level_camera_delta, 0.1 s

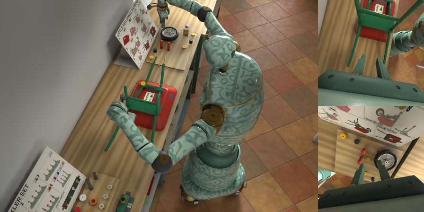R 24 1378 1701, 0 100 0, -25 0 97, 36. L -152 1305 878, 13 91 40, 95 0 -31, 30. Base. Camera 2391, 0 80 59, 100 0 0

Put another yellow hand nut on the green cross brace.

R555500534500502500500 L500500500500500500500 B500500500
